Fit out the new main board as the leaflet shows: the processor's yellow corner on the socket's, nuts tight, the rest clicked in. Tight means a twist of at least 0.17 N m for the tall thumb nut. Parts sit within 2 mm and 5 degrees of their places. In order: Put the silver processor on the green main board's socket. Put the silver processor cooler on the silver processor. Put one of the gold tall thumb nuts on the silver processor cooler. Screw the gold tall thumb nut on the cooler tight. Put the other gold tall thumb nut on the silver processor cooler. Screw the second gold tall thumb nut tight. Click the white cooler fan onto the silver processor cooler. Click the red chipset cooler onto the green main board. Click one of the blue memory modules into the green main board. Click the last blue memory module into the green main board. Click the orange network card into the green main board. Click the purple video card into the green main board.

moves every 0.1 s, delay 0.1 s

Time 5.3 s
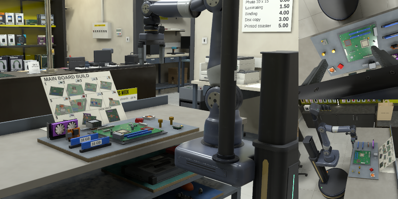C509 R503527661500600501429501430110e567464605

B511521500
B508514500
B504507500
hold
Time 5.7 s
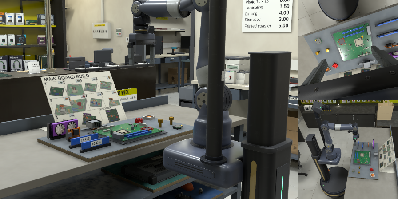C509 R494527658500600501429501430110e557464602

hold
hold
hold
R504504503500500500460
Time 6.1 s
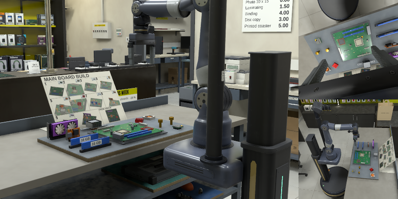C509 R494527658500600501429501430110e556464602

R508510506500500500460
R515519511500501500460
R521527517500501500460
R524532520500501500461
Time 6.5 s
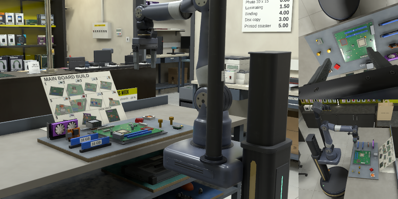C509 R499533662500600501428501430085e557464602

R526535521
R527536522500501500500
R527537522
R527537522501501500500
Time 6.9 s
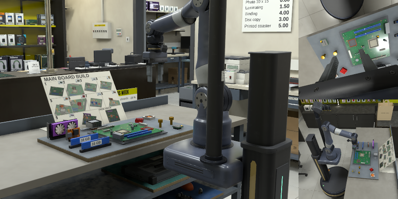C509 R510548671500600500427500431051e556464605

R528537522501502500500
R527536521
R526536521500501500500
R525538520500501500500
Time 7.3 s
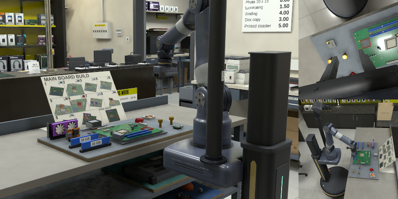C509 R521565681500600500426500432051e553466613

R524539519501501500500
R523541518501501500500
R521541517
R517539514500501500500
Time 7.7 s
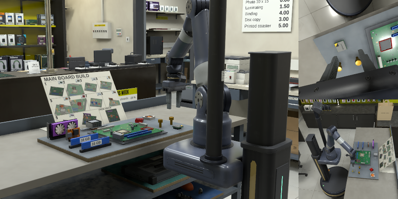C509 R532583690499600500425500434051e552469627

R513536510
R508527505501501499500
R503517502
R501507500
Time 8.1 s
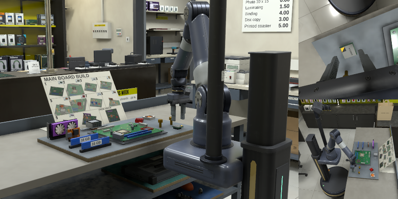C509 R536597694500600500424500435051e551475639

hold
hold
R500500500
R500501500
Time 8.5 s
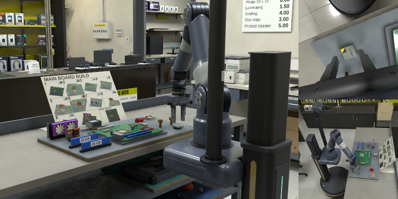C509 R536598694500600501424501435051e550476641

R499505499500496500500
R499509499500493500500
R500513499500495500500
R500513500
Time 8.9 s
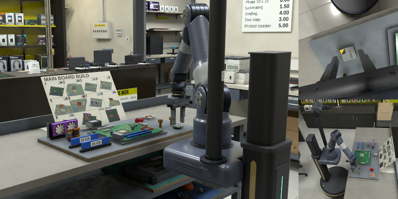C509 R536601694500600501429501430051e550477642

R500508500
hold
hold
R501499499500500500483
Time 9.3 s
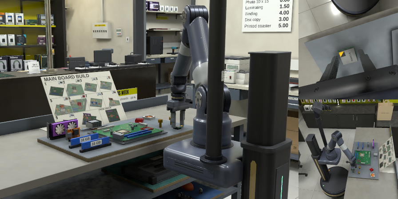C509 R536604694500600501429501430051e549478645

hold
hold
hold
R500499500500500500495
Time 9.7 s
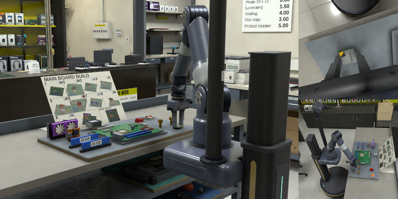C509 R536604694500600500429501430036e549478645

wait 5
R501499499
hold
hold
hold
R500493499500501500500
R497486498500504500500
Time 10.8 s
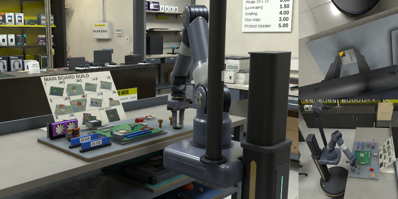C509 R536604694500600500429501430036e549478645

R485481492500512500500
R471480485500521500500
R461484480500527500500
R456488478500530500500
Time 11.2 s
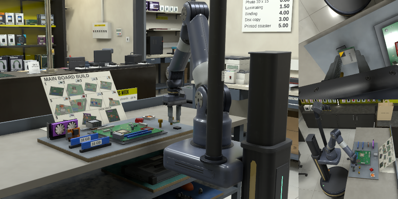C509 R529597690501600501417501444036e547475638

R454490477500530501500
R453490477500531501500
R454491477500531501500
R454491477500531501500
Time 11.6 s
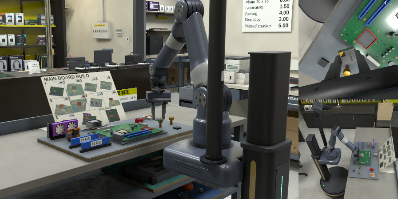C509 R510592680501600501401501486036e540473631

R453491477500531501500
R453492476499531500500
R453495477499531501500
R455501478500530501500
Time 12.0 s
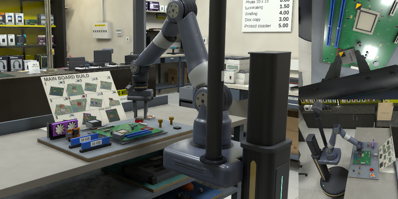C509 R489588670501600501405501531036e533473626

R465514482500528501500
R474524486500525501500
R487524493500515501500
R497518498
